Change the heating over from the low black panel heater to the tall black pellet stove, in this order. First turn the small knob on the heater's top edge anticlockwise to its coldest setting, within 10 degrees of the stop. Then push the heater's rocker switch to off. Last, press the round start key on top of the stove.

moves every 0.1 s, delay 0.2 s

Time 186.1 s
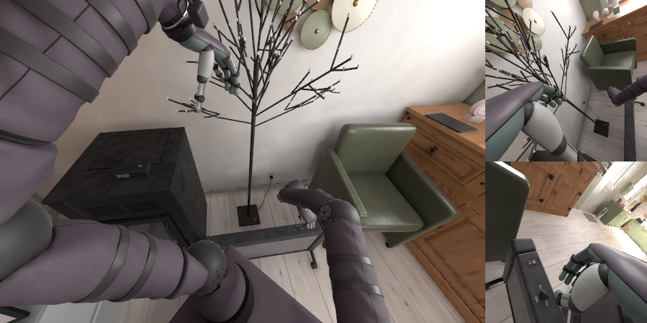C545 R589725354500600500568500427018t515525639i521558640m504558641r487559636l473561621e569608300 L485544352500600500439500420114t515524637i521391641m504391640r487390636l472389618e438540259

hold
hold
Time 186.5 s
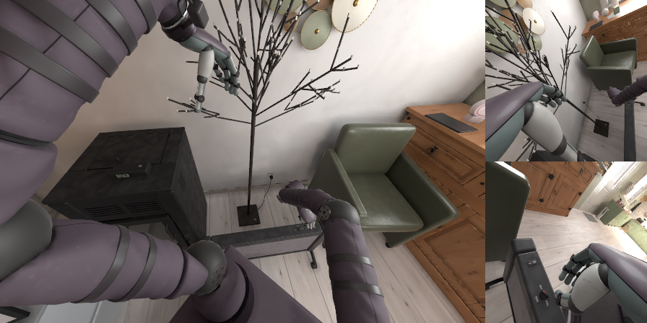C545 R589726354500600500568500427018t515525639i521558640m504558641r487559636l473561621e569608300 L485544352500600500439500420114t515524637i521391641m504391640r487390636l472389618e438540259

hold
hold
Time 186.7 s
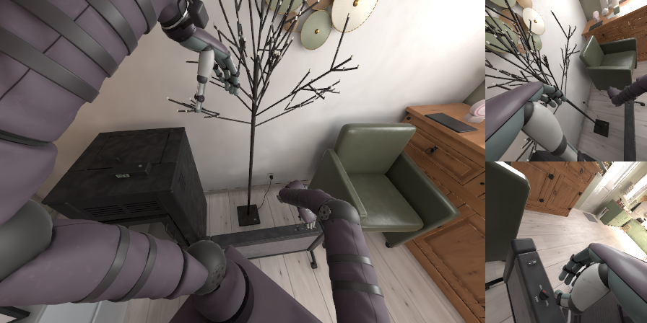C545 R589726354500600500568500427018t515525639i521558640m504558641r487559636l473561621e569608300 L485544352500600500439500420114t515524637i521391641m504391640r487390636l472389618e438540259

hold
R501501498
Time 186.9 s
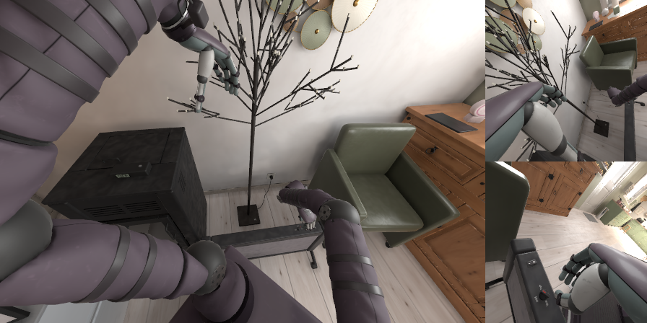C545 R589726354500600500568500427018t515525639i521558640m504558641r487559636l473561621e569608300 L485544352500600500439500420114t515524637i521391641m504391641r487390636l472389618e438540259

R501508498500502500500
R501518499500503500500
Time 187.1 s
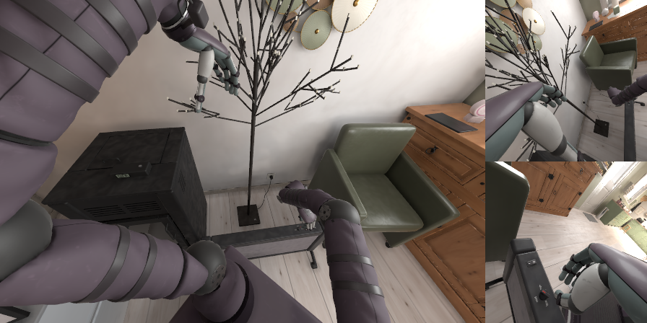C545 R589726354500600500568500427018t515525639i521558640m504558641r487559636l473561621e569608300 L485544352500600500439500420114t515524637i521391641m504391641r487390636l472389618e438540259

R500529499500506500500
R500537499500507500500
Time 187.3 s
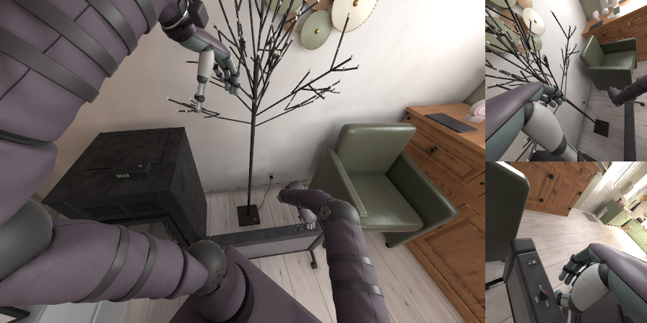C545 R589726354500600500568500426018t515525639i521558640m504558641r487559636l473561621e569609300 L485544352500600500439500420114t515524637i521391641m504391641r487390636l472389618e438540259

R500539498500507500500
R500538497500505500500
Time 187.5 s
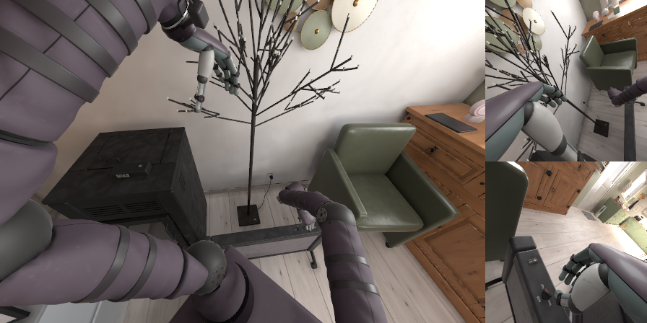C545 R589731354500600500565500424018t515525639i521558640m504558641r487559636l473561621e569613301 L485544352500600500439500420114t515524637i521391641m504391641r487390636l472389618e438540259

R500532497
R500526497
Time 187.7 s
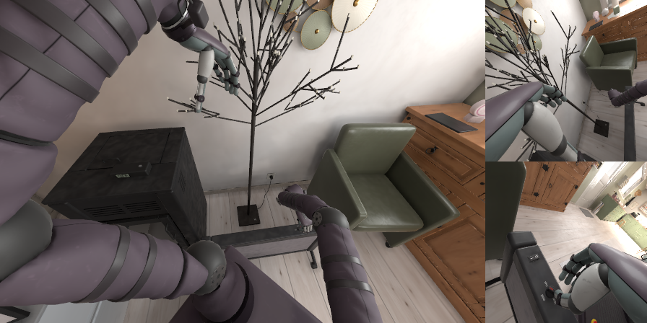C545 R589738354500600499562500422018t515525639i521558640m504558641r487559636l473561621e568621301 L485544352500600500439500420114t515524637i521391641m504391641r487390636l472389618e438540259

R500518497
R500511497
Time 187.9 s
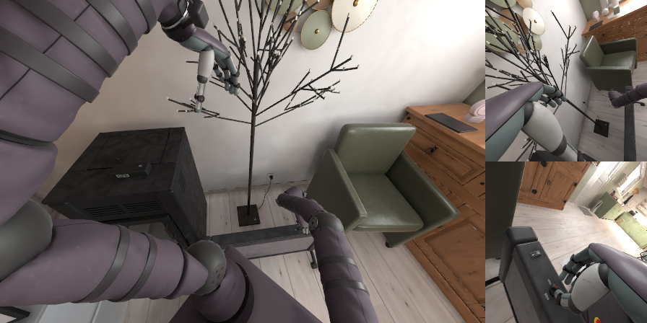C545 R589743354500600499561499421018t515525639i521558640m504558641r487559636l473561621e567627301 L485544352500600500439500420114t515524637i521391641m504391641r487390636l472389618e438540259

hold
R500502497
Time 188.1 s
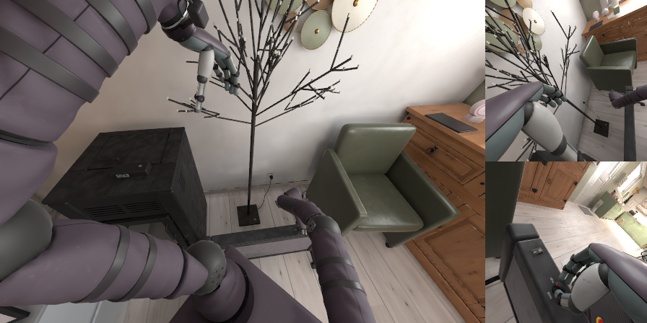C545 R589746354500600499561499421018t515525639i521558640m504558641r487559636l473561621e566632300 L485544352500600500439500420114t515524637i521391641m504391641r487390636l472389618e438540259

hold
Rt500504500i500496500m500494499r500495500l500495500
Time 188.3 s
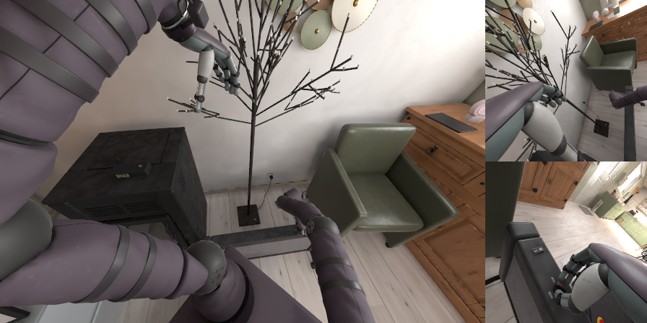C545 R589747354500600499561499421018t515525639i521558640m504558641r487559636l473561621e566633300 L485544352500600500439500420114t515524637i521391641m504391640r487390636l472389618e438540259

hold
Rt500504500i500496500r500495500l500495500
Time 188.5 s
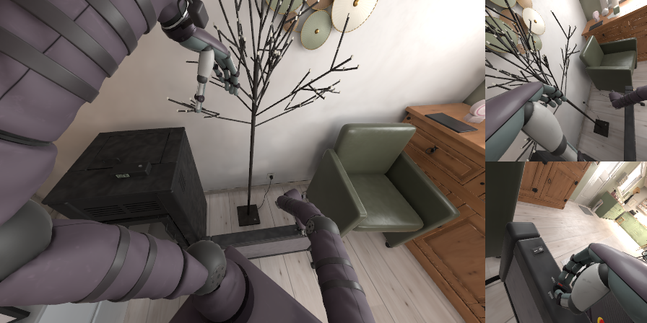C545 R589747354500600499561499421018t515525639i521558640m504558641r487559636l473561621e566633300 L485544352500600500439500420114t515524637i521391641m504391640r487390636l472389618e438540259

Rt500503500i500496500m500496500r500495500l500495500
Rt499503500i500496500m500496500r500495500l500495500
